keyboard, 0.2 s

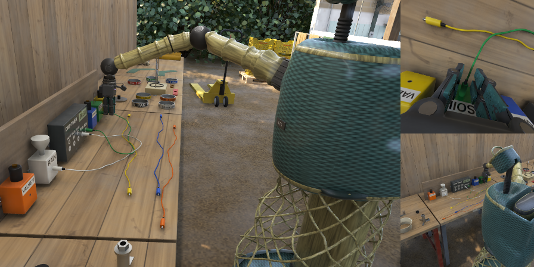R -439 512 1511, -3 100 0, 5 0 -100, 25. Base. Camera 575, 3 37 93, 100 -9 0

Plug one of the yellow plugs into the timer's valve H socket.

> d7 r10
